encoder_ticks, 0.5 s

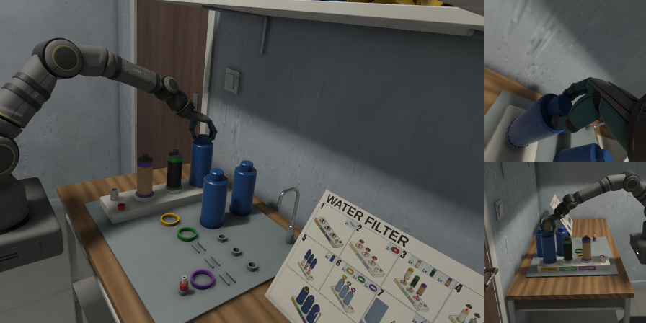R joints -29 39 -22 75 -22 32 54, 660 91 223, 14 -2 -99, 92 -37 14, 34, tips 12 18 104, 21 65 106, 6 64 105. Torso joints 573. Base. Camera 66 -805 608, 61 69 -39, 78 -62 12
1721,2497,1801,2897,1799,2411,2663,34,12,18,104,21,65,106,6,64,105,573,0,0,2048

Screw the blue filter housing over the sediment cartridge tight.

1643,2630,1690,2714,1827,2665,2979,37,11,16,104,21,66,106,6,66,106,573,0,0,2048
